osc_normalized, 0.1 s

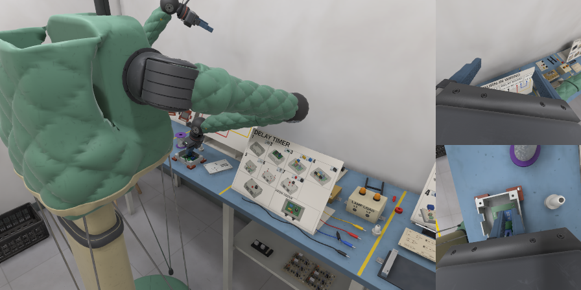R 525 214 41, 0 46 -89, 100 -1 0, 15. L 730 246 655, 74 -45 -51, -56 -82 -9, 110. Base. Camera -374 -815 840, 65 59 -49, 67 -74 -1

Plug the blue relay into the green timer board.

[-0.002, -0.002, 0.002, 0.000, 0.000, 0.000, 1.00, -0.003, -0.003, 0.002, 0.000, 0.000, 0.000, -1.00, 0.000, 0.000, 0.000]
